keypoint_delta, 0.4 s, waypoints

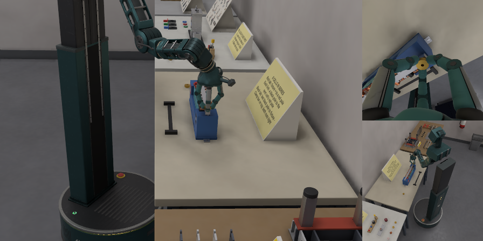R 122 719 1596, -1 100 1, -91 0 -42, 19, tips 0 -17 152, 15 9 152, -17 10 152. Base. Camera 856, 1 44 90, 100 -3 0

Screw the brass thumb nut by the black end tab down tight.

R500499501488500484510499515t500524486i470483478m533481476 B500500500
